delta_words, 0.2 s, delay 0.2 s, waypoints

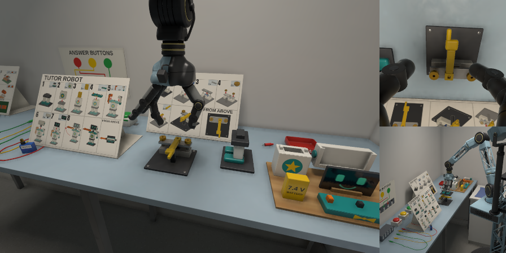R -42 193 481, 0 100 0, -97 0 25, 76, tips 0 -51 176, 30 122 159, 0 48 178, -30 122 159. Base. Camera 369, 0 41 91, 100 0 0

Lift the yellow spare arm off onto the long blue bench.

R left 3 down 14 away 23 tipaway 0 close 34t500517500i500503497m500481500r500503497
